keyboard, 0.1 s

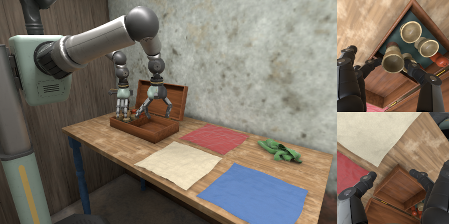R -56 338 956, -1 100 0, -100 -1 -7, 69, tips 0 -44 145, 23 100 131, 0 43 147, -23 100 131. L -269 403 1223, -1 100 0, 10 0 99, 41, tips 0 31 145, 23 -78 145, 0 -28 146, -23 -77 145. Base. Camera 520, -1 32 95, 100 2 0

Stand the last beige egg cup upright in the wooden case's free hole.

L> f7 x15
